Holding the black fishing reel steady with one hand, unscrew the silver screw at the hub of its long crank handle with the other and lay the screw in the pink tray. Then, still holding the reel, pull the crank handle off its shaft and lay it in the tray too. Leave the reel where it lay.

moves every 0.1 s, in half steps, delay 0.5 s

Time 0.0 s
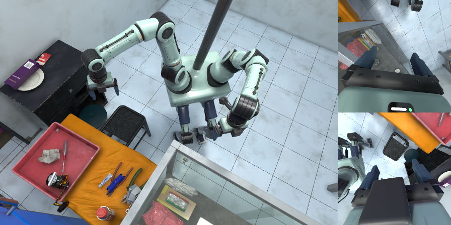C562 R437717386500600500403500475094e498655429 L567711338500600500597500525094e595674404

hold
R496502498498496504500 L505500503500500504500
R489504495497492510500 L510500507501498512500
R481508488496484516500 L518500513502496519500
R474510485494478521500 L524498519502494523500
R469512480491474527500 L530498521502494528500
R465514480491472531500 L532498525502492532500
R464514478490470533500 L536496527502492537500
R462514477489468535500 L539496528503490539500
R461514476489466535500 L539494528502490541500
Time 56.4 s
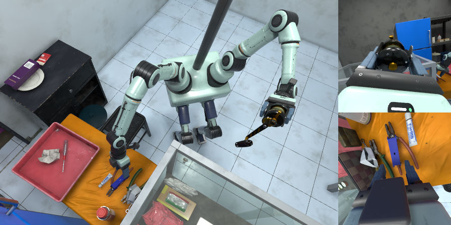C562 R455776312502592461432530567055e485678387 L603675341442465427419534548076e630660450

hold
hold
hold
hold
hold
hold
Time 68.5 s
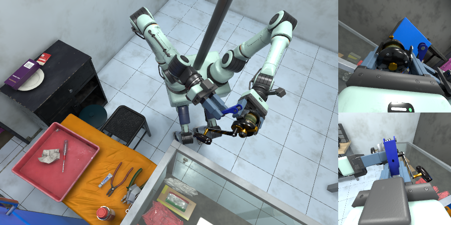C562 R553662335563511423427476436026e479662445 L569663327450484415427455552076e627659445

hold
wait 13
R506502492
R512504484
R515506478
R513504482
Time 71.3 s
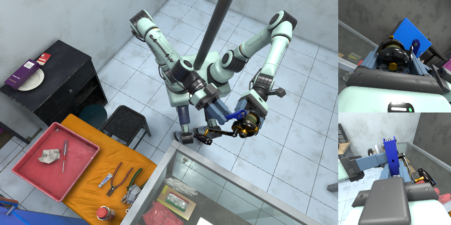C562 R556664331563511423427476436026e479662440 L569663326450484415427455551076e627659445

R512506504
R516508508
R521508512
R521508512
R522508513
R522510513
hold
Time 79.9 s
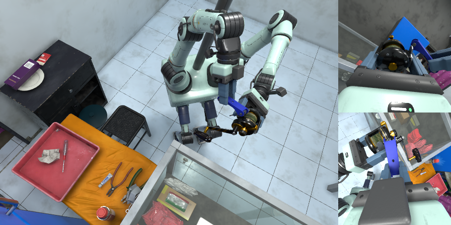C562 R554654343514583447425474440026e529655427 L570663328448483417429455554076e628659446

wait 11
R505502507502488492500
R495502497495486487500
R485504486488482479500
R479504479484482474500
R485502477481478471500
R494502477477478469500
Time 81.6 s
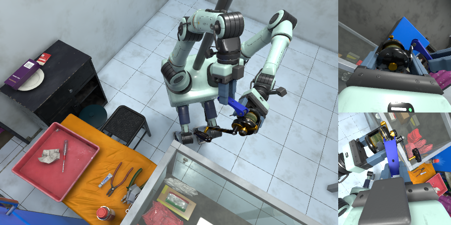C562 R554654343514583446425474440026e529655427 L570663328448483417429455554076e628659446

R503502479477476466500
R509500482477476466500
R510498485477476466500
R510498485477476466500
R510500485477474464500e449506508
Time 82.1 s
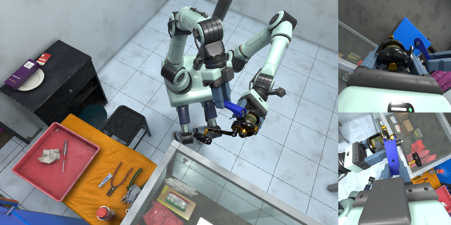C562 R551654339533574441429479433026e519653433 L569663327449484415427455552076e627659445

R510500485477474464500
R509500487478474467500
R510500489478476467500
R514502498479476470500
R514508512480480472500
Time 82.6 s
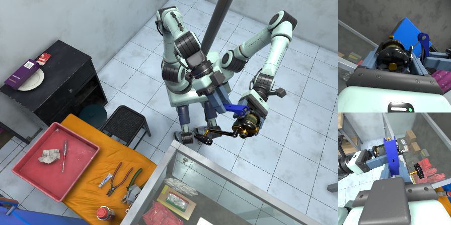C562 R553654336559552439437483424026e506654439 L570664326450484415427455551076e627659445

R489518530487486480500
R460530545
R442542549
R439548546
R452548534
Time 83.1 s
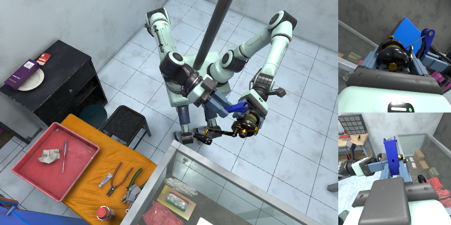C562 R555654334578528445447485417026e495655438 L569663327450484415427455552076e627659445

R463542526
R477528515
hold
hold
hold
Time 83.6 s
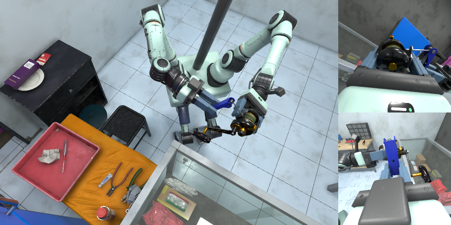C562 R546662340582518446448486416026e490658445 L569663328448483416428456553076e627659445

hold
hold
hold
hold
hold
hold
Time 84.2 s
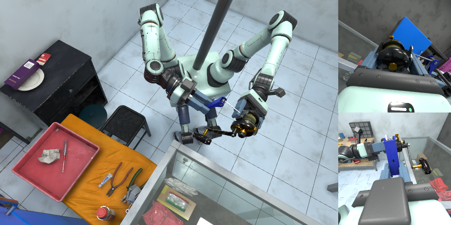C562 R543666343584517448451485414026e488659448 L569664327449485415427455552076e627659444

hold
hold
hold
hold
hold
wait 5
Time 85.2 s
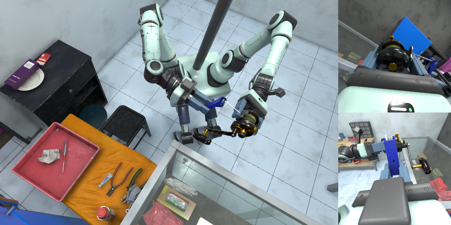C562 R543666343584517448451485414026e488659448 L569664327449485415427455552076e627659444

hold
hold
hold
hold
hold
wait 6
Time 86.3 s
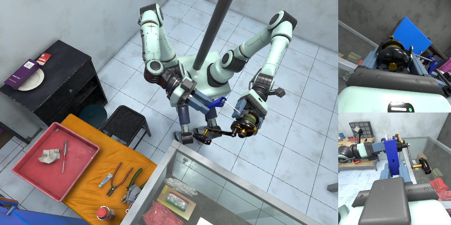C562 R543666343584517449451485414026e488659448 L569664327449485415427455552076e627659444

hold
hold
hold
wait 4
R503486499
R505470498
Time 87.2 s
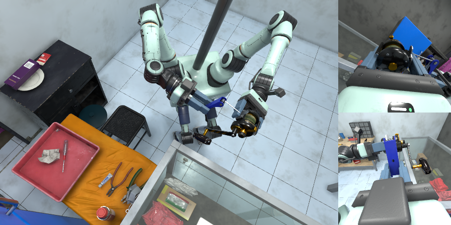C562 R543666343584517449451485414026e488659448 L569664327449484415427455552076e627659445

R496454503501500503500
R484448510
R470452516
R465462521
R471478517
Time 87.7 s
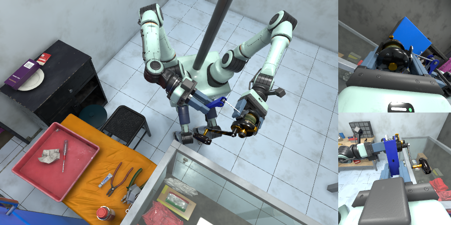C562 R543665343584518449451485414026e488659448 L569663327449484415427455552076e627659445

hold
hold
hold
hold
hold
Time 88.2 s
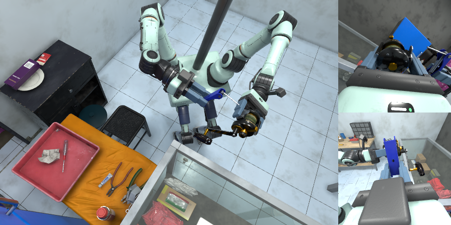C562 R539656345584519449451485414026e489658449 L569663327449484415427455552076e627659445

hold
hold
hold
hold
hold
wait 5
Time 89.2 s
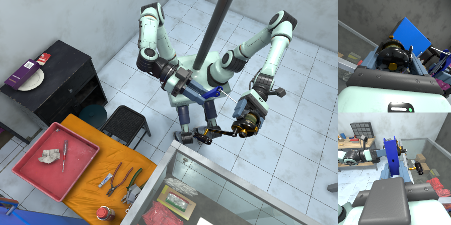C562 R537655346584519449451485414026e489658450 L569663327449484415427455552076e627659445

hold
hold
hold
hold
hold
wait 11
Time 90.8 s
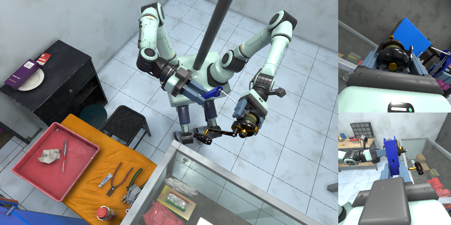C562 R537655346584519449451485414026e489658450 L569663327449484415427455552076e627659445

hold
hold
hold
hold
hold
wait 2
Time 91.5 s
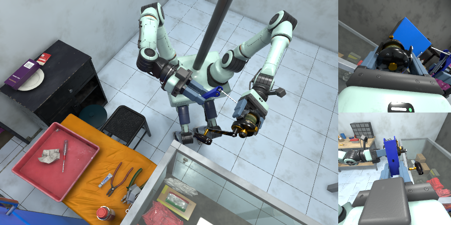C562 R537655346584519449451485414026e489658450 L569663327449484415427455552076e627659445

hold
hold
hold
hold
hold
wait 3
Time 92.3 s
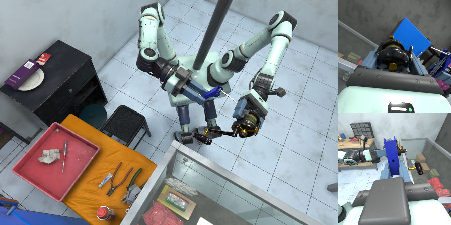C562 R537655346584519449451485414026e489658450 L569663327449484415427455552076e627659445

hold
R501494503504500493500 L499496502496502500500
R502488505509500487500 L500494504494506499500
R501482507513500478500 L499494506492508498500
R501478507518498473500e502500501 L499494506490510497500
R503474508520498468500 L499494506488510496500
R500472509524498465500 L498492508487512496500
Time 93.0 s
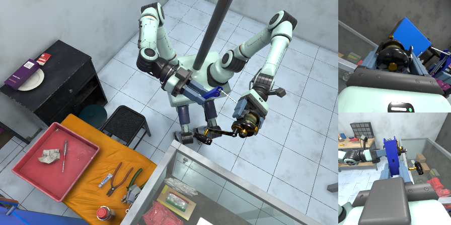C562 R537655346584519449451485414026e489658450 L569663327449484415427455552076e627659445

R502472510526500461500 L498492508487514496500
R501470512527498460500 L499492511485514495500
R501470512527498460500 L499494511485516495500
R500470509526498461500 L498492513485516495500
R500470509526500461500 L496492512483518494500
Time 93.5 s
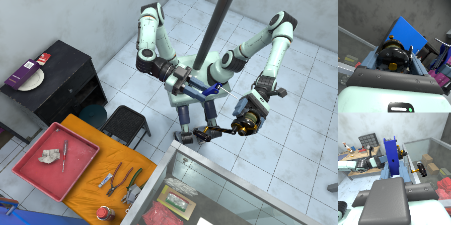C562 R538651347587510451450504413026e489659450 L569663328444480420430460559076e628659444

R499470511524500461500 L498490513483518494500
R499468511525500459500 L498492513483518494500
R499470511527498460500 L498492513483518494500
R500470509526498461500 L498492513483518494500
R500470509526498461500 L498492513483516494500
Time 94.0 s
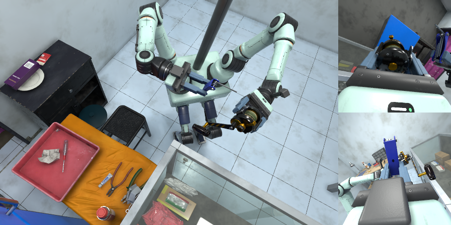C562 R538645349588495452456534416026e487659452 L569661330434475429436470570076e628660442

R498470508526498461500 L500490513482516496500
R497472510526498461500 L500492513482516496500
R497470510526498461500e503506521 L498492513483518494500
R498472508526500461500 L498492513483518494500
R498474508526498461500 L498492513483518494500
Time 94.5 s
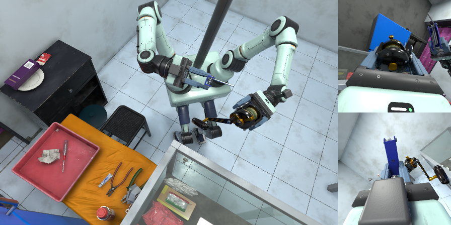C562 R538639351584479450470559425026e486661455 L568660333424471442445482581076e628661439

R494476508528498462500 L500494513483518494500
R493482510531496464500 L500494513483518494500
R491486509536496469500 L500494513485518495500
R490494511537494474500 L500492513484516496500
R488500510540492477500 L500492513484516496500
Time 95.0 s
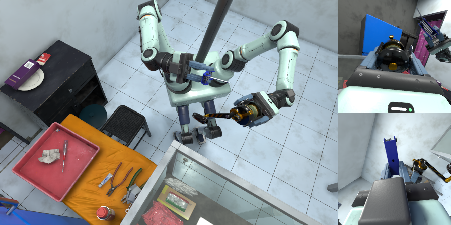C562 R538633353577466445490578438026e486662459 L568659335416469456455495589076e629663435

R486506511540490482500 L500494513482516496500
R484512510543488485500 L500494513483518494500
R483518512543486490500 L500494513483518494500
R482524513545486495500 L500492513483518494500
R482526513544484497500 L500494513483518494500
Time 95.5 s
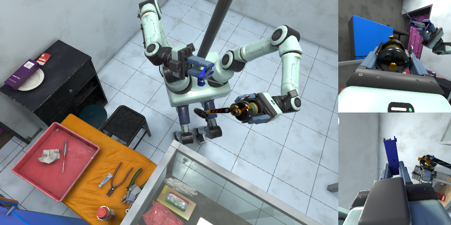C562 R536630355570463439512591459026e486664464 L568658338410469471467508594076e629665430

R482528513546484498500 L500494513483518494500
R482530513546484498500 L500496513485518495500
R482530513546484498500 L500494513484518496500
R482530513546484498500 L499494515484518496500
R481530515546482498500 L500494513482516496500
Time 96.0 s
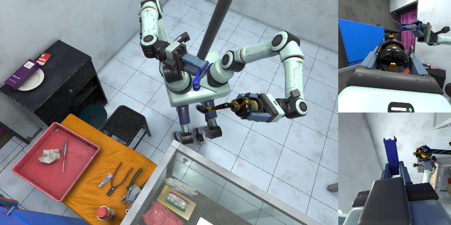C562 R533633357573477436522597490026e487665468 L568657341405471486480521596076e629667424

R481528515544482497500 L500494513485516495500
R480528517544482497500 L501494512485516495500
R483528516543484499500 L501496512487516496500
R482526518543484499500 L501496512487514496500
R483526516543484499500 L502496510488512496500
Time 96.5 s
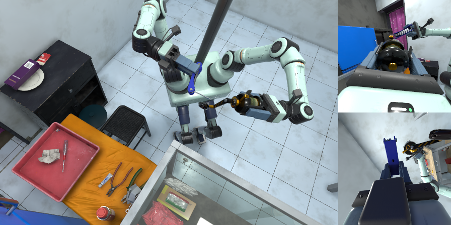C562 R529639360580495440522595521026e491663467 L568656344403474501492532594076e628670418

R483524516541484498500 L502496510490510497500
R484522514537486498500 L501498507492510498500
R487518513532488498500 L501498507492508498500
R488516510525490499500 L502498505492508498500
R491510509521492499500 L502496505494506499500
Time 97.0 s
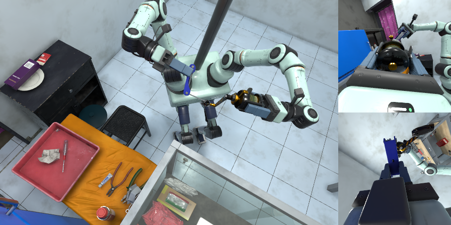C562 R525645364587513452518581555026e491661461 L569655346403480516506543590076e627674412

R495508506
hold
L499498502
hold
L499498502500500500500
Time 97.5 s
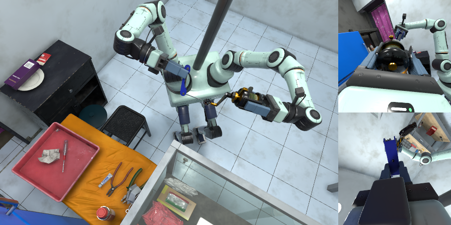C562 R522649366591522465513565575026e490659455 L569655348404484523513549587076e626676409

hold
hold
hold
hold
hold
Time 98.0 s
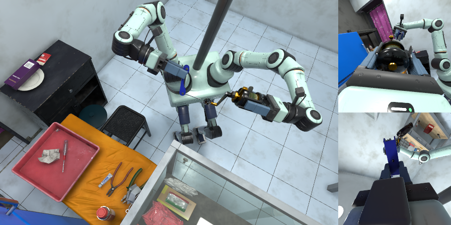C562 R521650367592523467512562577026e490659454 L569655348404484524514549586076e625677408

hold
hold
hold
hold
hold
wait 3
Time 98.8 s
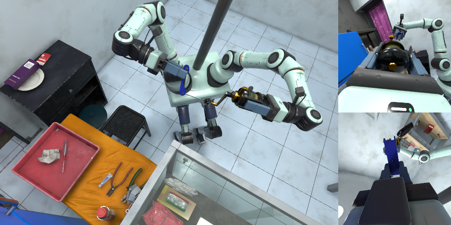C562 R521650367591523467512562577026e490659454 L569655348404485524514549586076e625676408

hold
hold
hold
hold
hold
hold
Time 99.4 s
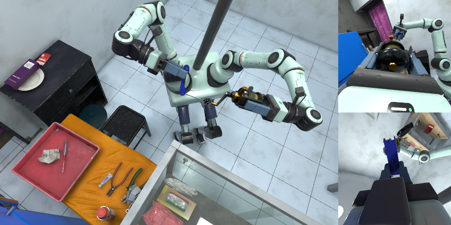C562 R521650367591523467512562577026e490659454 L569655348404484524514549586076e625676408

hold
hold
hold
hold
hold
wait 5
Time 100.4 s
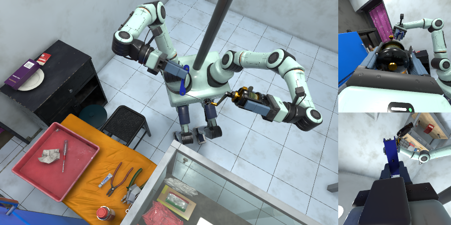C562 R521650367591523467512562577026e490659454 L569655348404485524514549586076e625676408

hold
hold
hold
hold
hold
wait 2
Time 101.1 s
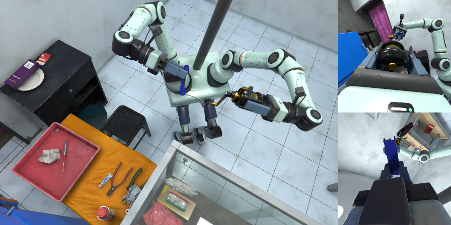C562 R521650367591523467512562577026e490659454 L569655348404484524514549586076e625676408

hold
hold
hold
hold
hold
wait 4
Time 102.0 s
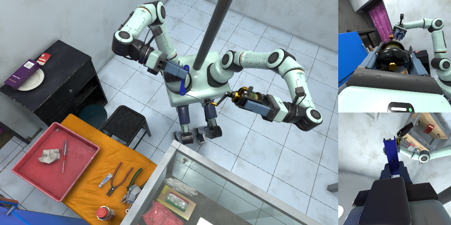C562 R521650367591523467512562577026e490659454 L569655348404484524514549586076e625676408

hold
hold
hold
hold
hold
hold
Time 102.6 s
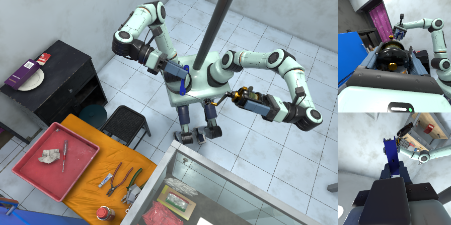C562 R521650367591523467512562577026e490659454 L569655348404484524514549586076e625676408

hold
hold
hold
hold
hold
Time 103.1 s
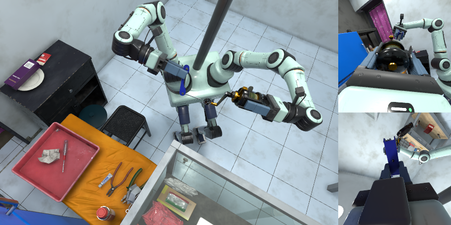C562 R521650367591523467512562577026e490659454 L569655348404484524514549586076e625676408

hold
hold
hold
hold
hold
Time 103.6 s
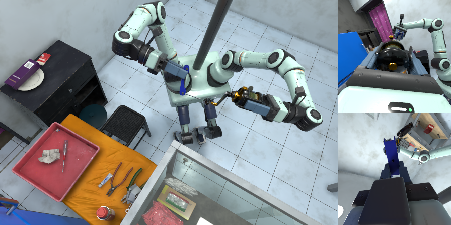C562 R521650367591523467512562577026e490659454 L569655348404484524514549586076e625676408

hold
R519488503501496503500
R540474504502492505500
R562462506505488509500
R571456506505486509500
R570460503506484510500
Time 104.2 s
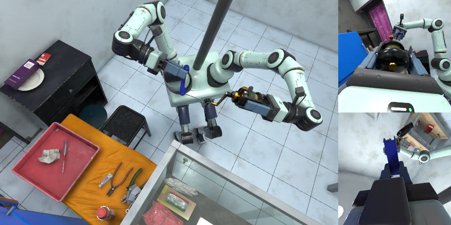C562 R521650367591523467512562577026e490659454 L569655348404484524514549586076e625676408

R560470501505484512500
R546482496505484512500
R532488494505486509500
R518494495
hold
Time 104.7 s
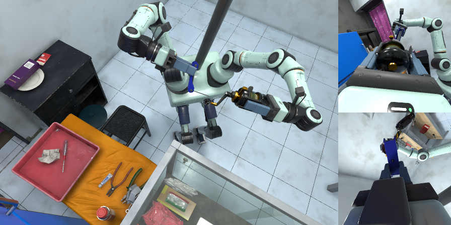C562 R530645368592528473505561579026e491658451 L569655348404484524514549586076e625676408

hold
R500498500500500500500
R500500500
R500500500
hold
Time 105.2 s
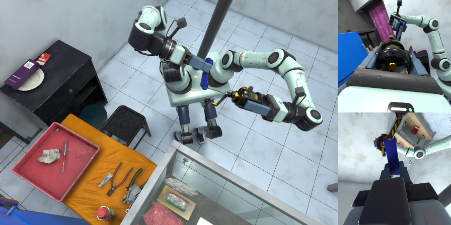C562 R539641367592535483492558581026e492657442 L569655348404484524514549586076e625676408

hold
R503500499
R507502499
R510502498
R512502499
